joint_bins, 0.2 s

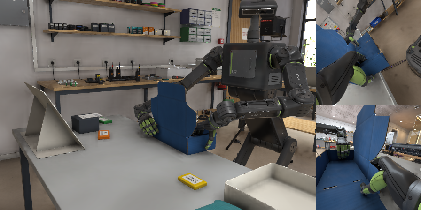R joints 41 25 -37 44 124 -67 -67, 549 -129 808, -13 73 -67, 64 58 51, 55, tips 18 14 121, 21 84 125, 4 84 125, -12 85 122, -28 87 109. L joints 50 36 -59 74 103 -68 -73, 486 124 811, -2 -16 -99, 7 98 -16, 23, tips 15 -28 124, 22 -66 125, 4 -66 125, -13 -67 121, -27 -69 109. Torso joints 420. Base. Camera 1286 894 1202, -57 -80 -20, -81 58 1

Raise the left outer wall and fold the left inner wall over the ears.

128 128 128 128 128 128 128 173 127 128 128 127 127 129 128 128 128 128 128 128 128 128 128 128 128 128 128 128 128 128 67 128 127 129 128 127 129 128 128 128 128 128 128 128 128 128 128 128 128 128
